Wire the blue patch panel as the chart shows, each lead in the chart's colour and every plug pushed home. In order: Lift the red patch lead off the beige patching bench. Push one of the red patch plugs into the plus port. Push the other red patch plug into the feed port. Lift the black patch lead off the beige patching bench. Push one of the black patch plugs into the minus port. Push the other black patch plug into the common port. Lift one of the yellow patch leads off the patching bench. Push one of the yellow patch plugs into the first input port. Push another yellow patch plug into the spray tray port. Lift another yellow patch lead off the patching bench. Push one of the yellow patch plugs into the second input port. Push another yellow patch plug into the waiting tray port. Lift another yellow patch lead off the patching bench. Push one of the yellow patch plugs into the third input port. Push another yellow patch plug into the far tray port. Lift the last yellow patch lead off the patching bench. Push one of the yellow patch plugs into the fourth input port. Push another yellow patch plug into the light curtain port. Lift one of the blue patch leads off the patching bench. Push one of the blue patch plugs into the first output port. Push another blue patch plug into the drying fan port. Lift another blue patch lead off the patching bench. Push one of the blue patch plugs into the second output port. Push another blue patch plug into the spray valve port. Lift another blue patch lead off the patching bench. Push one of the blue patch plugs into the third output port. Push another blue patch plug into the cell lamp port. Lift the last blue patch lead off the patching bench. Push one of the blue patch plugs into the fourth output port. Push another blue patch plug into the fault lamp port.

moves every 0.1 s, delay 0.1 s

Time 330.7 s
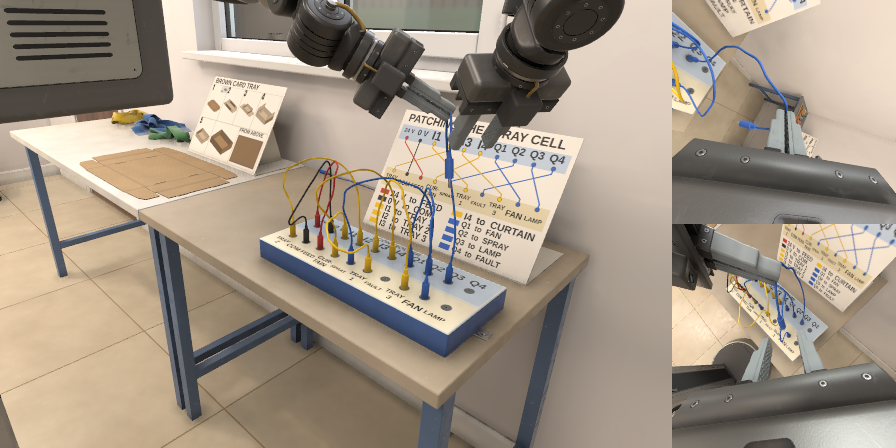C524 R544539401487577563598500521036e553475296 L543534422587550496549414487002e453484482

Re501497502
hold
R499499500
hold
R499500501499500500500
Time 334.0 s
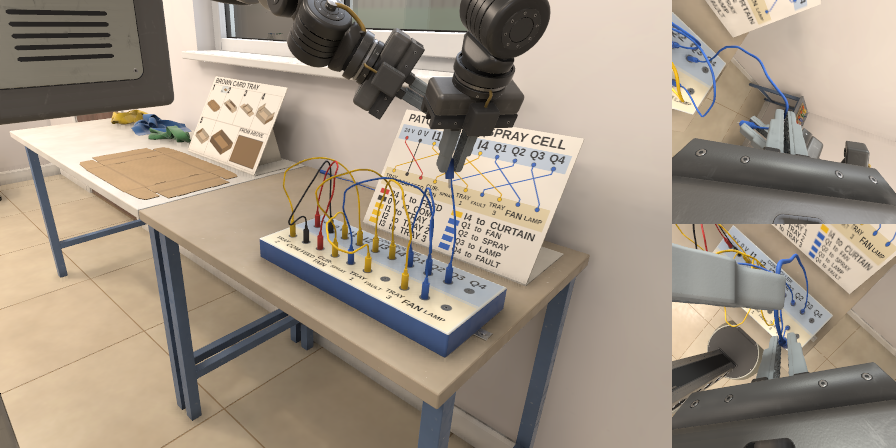C524 R542551412492591540598501519011e562471326 L543534422587550496549414487011e453484482

hold
hold
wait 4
L498499499
hold
hold
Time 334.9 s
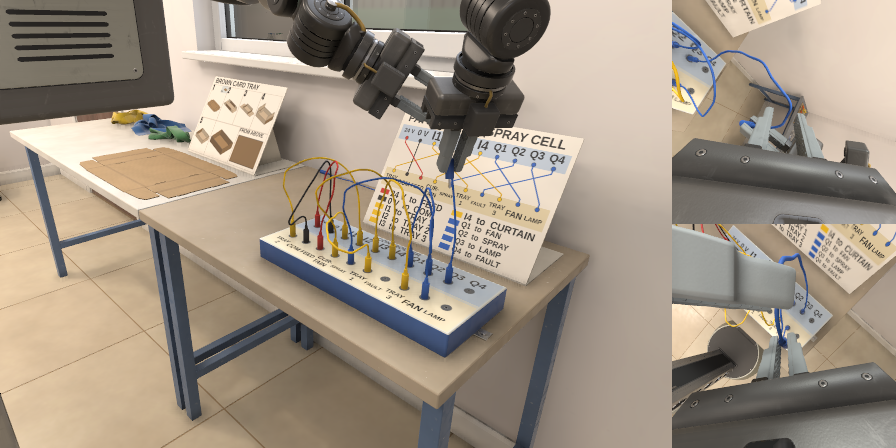C524 R542551412492591540598501519011e562471326 L543534421587550496549414487030e453485482

hold
R496501495501500500500 L498499500501501501500
R491503490502499500500 L496498500502503502500
R484506482503498501500 L493496500503507504500
R479510476504497501500 L491495500505510506500
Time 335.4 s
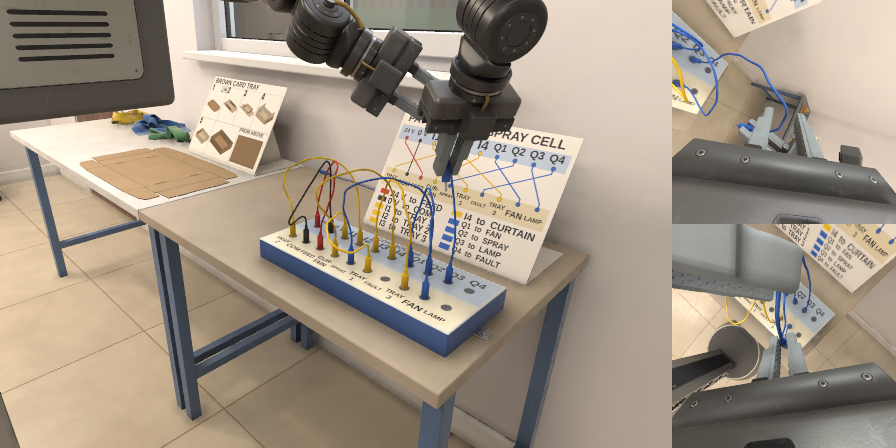C524 R540552409491590542598500519011e562472324 L542533421586551494550415485030e453484483

R477518472506496502500e492514464 L489494501507513508500
R479527473507495502500 L489493501508515509500
R486537479508495502500 L491492504507516510500
R493546485508495502500 L493491506507516510500
R500550492508495502500 L495491508507515509500
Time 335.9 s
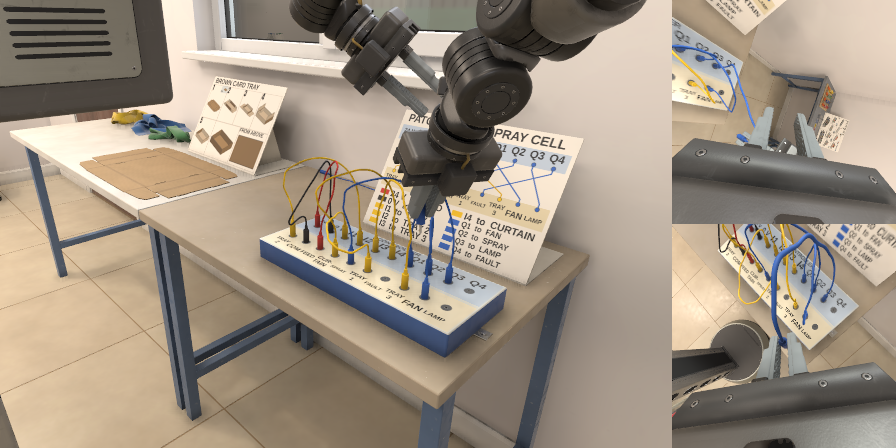C524 R530568397484584552596501528011e557484306 L536529423572566480555427459030e450471487

R504551497508495502500 L497492507506512508500
R509547502507496502500 L498494505504509506500
R512541507506497501500 L498496503502506504500
R516533513504497501500e503518520
R519525518503498500500e505513524
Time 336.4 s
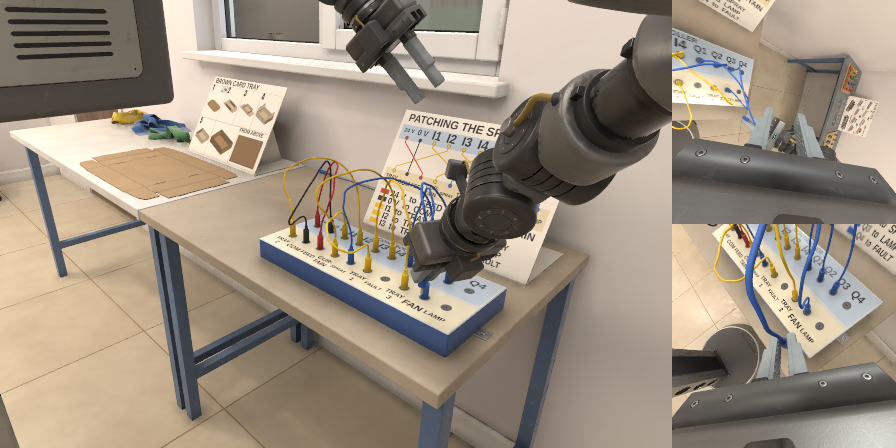C524 R534588397478578559594500534011e556494306 L535527425563574475555435447030e449465487

R522517522 Le501495498
R522514523
R520510521 L500499499501500500500
R516508517
R511504512
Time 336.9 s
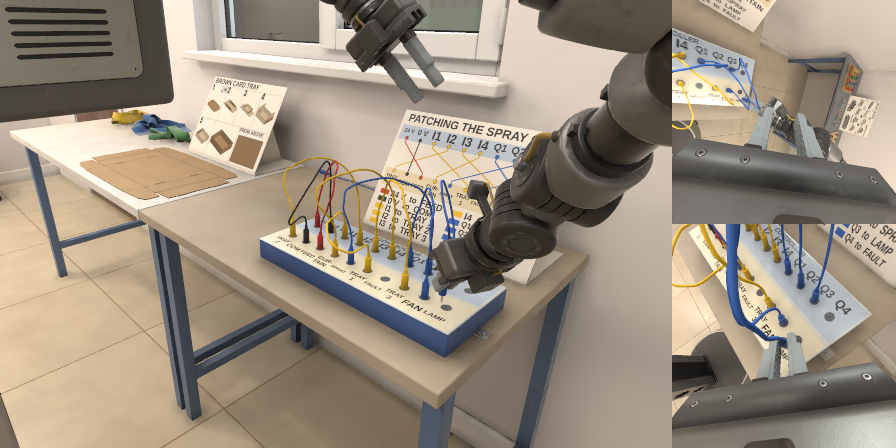C524 R545597409477577560593500536011e558501320 L535527425563574476555436447030e450463486

R507502507
R503501504
hold
R500500500
hold
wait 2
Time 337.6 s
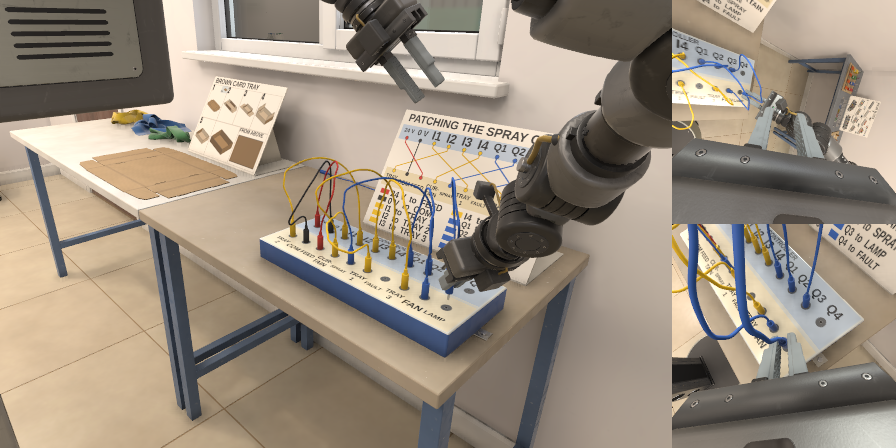C524 R547598411478577560594500535011e558501323 L535527425563574476555436447030e450463486

hold
R499501500
R499502500
R499505500
R500507500
R500509500
R500509500
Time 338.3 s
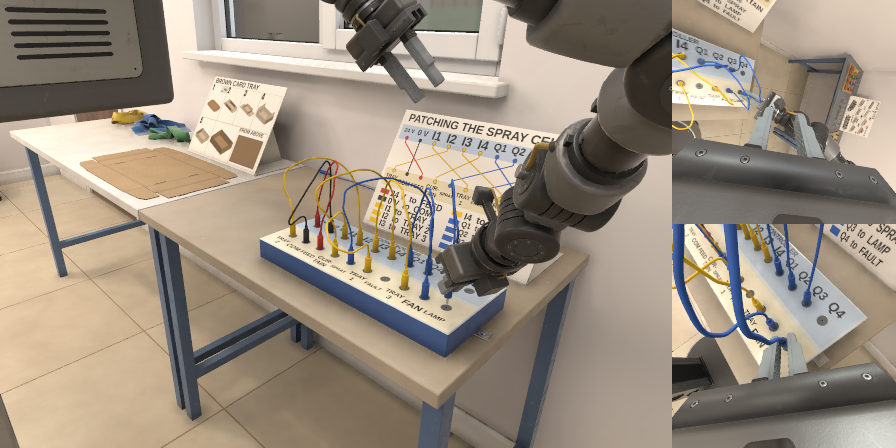C524 R547600410477577560594500535011e558502323 L535527425563574476555436447030e450463486

R499510500
R499510500
R500510499
R500509499
R500509499
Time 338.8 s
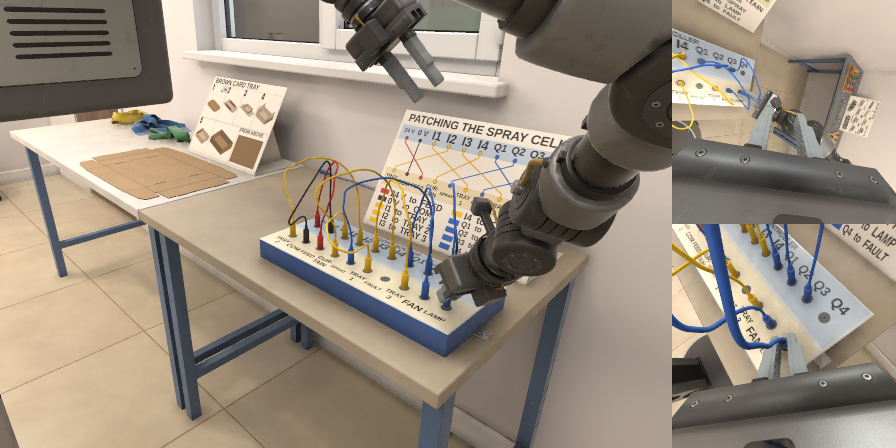C524 R546604411477576561593499536011e557506325 L535526425563574476555436446030e450463486

R500509499
hold
hold
R500503499
R500502499499500499515
hold
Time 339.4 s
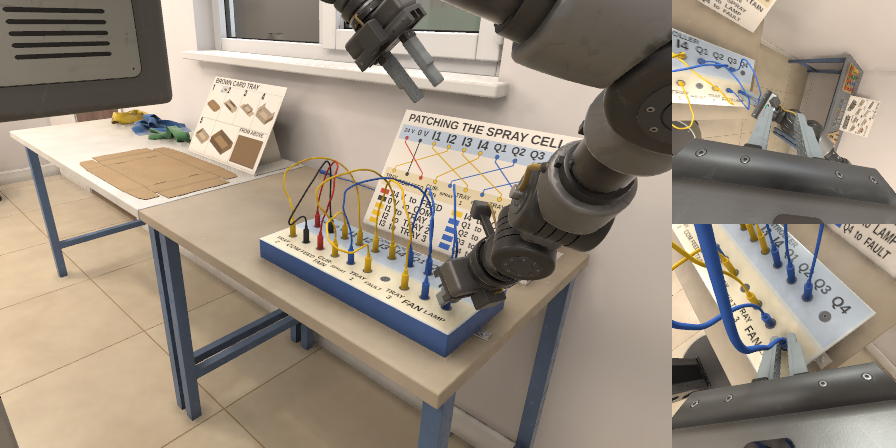C524 R546605411477576561593499535011e557506325 L535527425563574476555436447030e450463486

hold
hold
hold
R500499500
hold
hold
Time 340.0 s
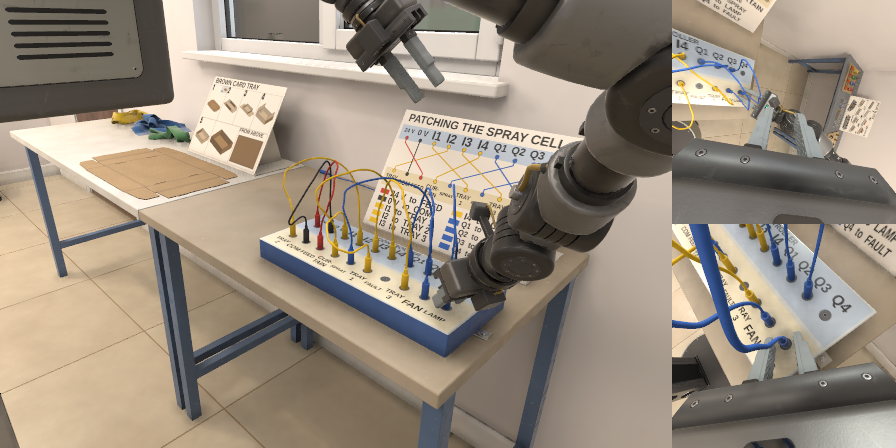C524 R547605411478577560593499536026e557506325 L535527425563574476555436447030e450463486

hold
R501496497 L496501505
R502492493 L491503512502500499500
R504484488 L484505522504501499500
R505476483 L478507530505501498500
R508466476e501473471 L473509539506501498500
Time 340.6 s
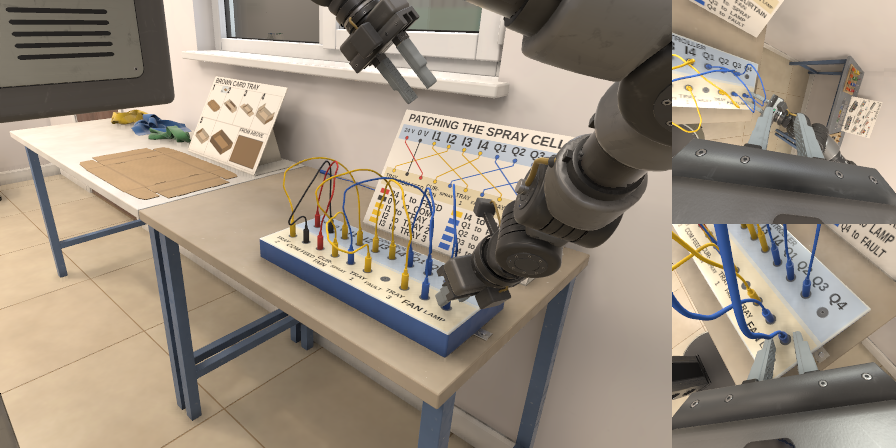C524 R547602408478577560593499535026e557504321 L532528430563574477554437444030e447463490

R508461472500500500505e499469466 L469511544507502498500
R507455472500501501500 L467511546508502498500
R503451473500502501500 L466511546508501497500
R499448475500502501500 L467511546508501497500
R495447478500502500500 L467511546508502498500e457505527
